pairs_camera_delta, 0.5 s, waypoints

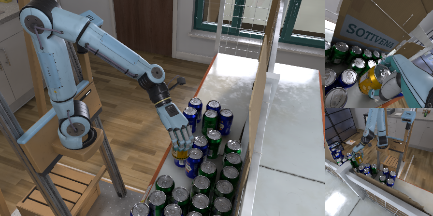R 62 112 975, 11 86 49, 56 35 -75, 59, tips 15 10 125, 21 85 125, 3 83 125, -12 78 121, -28 80 109. Camera 901, 0 -78 -62

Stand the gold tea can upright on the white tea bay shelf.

position x=+42 y=-83 z=+94 rotation rx=-0.1 ry=-4.4 rz=-3.4 grip=-15 thumb thumb_x=+1 thumb_y=+30 thumb_z=-6 index index_x=-1 index_y=-18 index_z=-2 middle middle_x=+2 middle_y=-11 middle_z=-2 ring ring_x=+0 ring_y=+0 ring_z=+0 little little_x=+0 little_y=+0 little_z=+0
